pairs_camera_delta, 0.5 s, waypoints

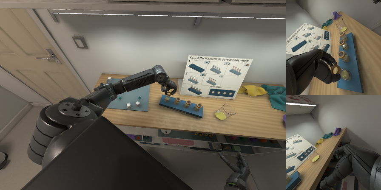R 431 295 472, 2 -54 84, 100 2 -1, 81, tips 13 -10 103, 18 89 104, 4 90 105, -11 90 102, -24 88 86. L 181 -11 647, 0 62 79, -98 16 -13, 26, tips 12 -19 104, 20 -56 105, 5 -59 105, -9 -36 47, -18 -36 43. Base. Head 36 52. Camera 1473, 0 -61 -79

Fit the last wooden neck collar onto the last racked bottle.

R: position x=+0 y=+0 z=+0 thumb thumb_x=+0 thumb_y=+0 thumb_z=+0 middle middle_x=+0 middle_y=+0 middle_z=+0 little little_x=+0 little_y=+0 little_z=+0 | L: position x=+0 y=+6 z=+8 grip=-15 thumb thumb_x=+1 thumb_y=-13 thumb_z=-3 index index_x=-1 index_y=+7 index_z=-2 middle middle_x=+0 middle_y=+5 middle_z=-1 ring ring_x=+0 ring_y=+1 ring_z=+0 little little_x=+0 little_y=+0 little_z=+0 | base forward=+0 left=+0 turn_left=+0.0
